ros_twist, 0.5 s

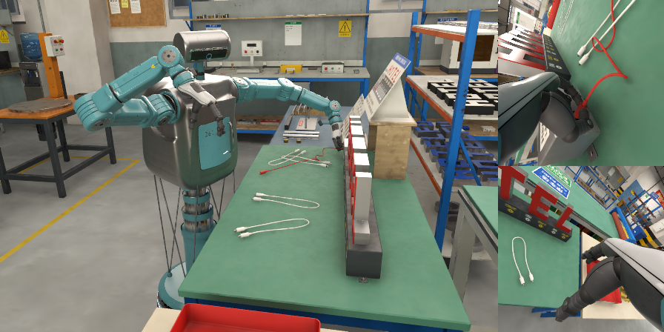R 415 -355 371, 0 0 -100, 100 0 0, 96, tips 15 -12 123, 21 106 124, 4 106 125. L 434 616 31, 33 13 -93, -38 93 0, 1, tips 20 -36 105, 20 -59 107, 6 -45 63. Base. Camera 1199 -1206 675, -56 75 -35, 81 59 -3

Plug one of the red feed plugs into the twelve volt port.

right_twist: {linear: {x: 0.000, y: 0.000, z: 0.000}, angular: {x: 0.00, y: 0.00, z: 0.00}}
right_gripper: {position: 0.096}
right_thumb: {thumb_x: 0.000, thumb_y: 0.000, thumb_z: 0.000}
right_index: {index_x: 0.000, index_y: 0.000, index_z: 0.000}
right_middle: {middle_x: 0.000, middle_y: 0.000, middle_z: 0.000}
left_twist: {linear: {x: -0.003, y: -0.001, z: -0.001}, angular: {x: 0.00, y: 0.00, z: 0.00}}
left_gripper: {position: 0.011}
left_thumb: {thumb_x: -0.002, thumb_y: 0.020, thumb_z: 0.004}
left_index: {index_x: -0.003, index_y: -0.020, index_z: 0.002}
left_middle: {middle_x: 0.000, middle_y: 0.002, middle_z: 0.007}
cmd_vel: {linear: {x: 0.000, y: 0.000}, angular: {z: 0.000}}
